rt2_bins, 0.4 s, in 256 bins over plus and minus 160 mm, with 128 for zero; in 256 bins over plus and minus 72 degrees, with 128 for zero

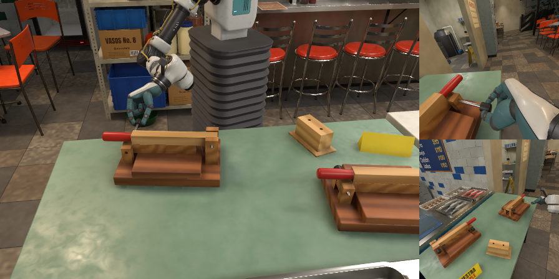R 439 -570 911, 66 -31 -69, -43 -90 0, 7, tips 16 31 124, 16 60 125, 7 45 63, -10 43 56, -22 41 51. Base. Camera 1381 -745 1479, -75 34 -57, 41 91 0

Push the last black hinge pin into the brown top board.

0 131 126 128 128 128 128 255 128 128 128 128 128 128 128 128 128 128 128 128 128 128 128 128 128 128
